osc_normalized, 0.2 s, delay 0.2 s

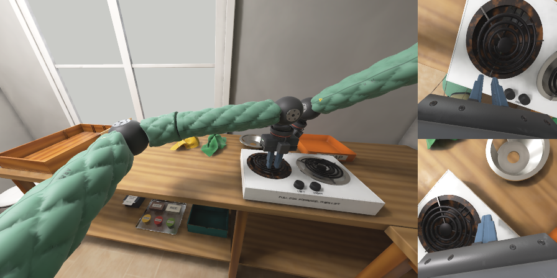R 621 -528 117, 30 17 -94, 51 -86 0, 0. L 488 -385 131, 1 -2 -100, -26 -97 1, 18. Base. Camera 147 -33 460, 85 -25 -46, -28 -96 0

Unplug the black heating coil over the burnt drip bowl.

[-0.001, 0.003, 0.003, 0.000, 0.000, 0.000, 1.00, 0.002, 0.002, -0.017, 0.002, 0.001, -0.030, 0.67, 0.000, 0.000, 0.000]
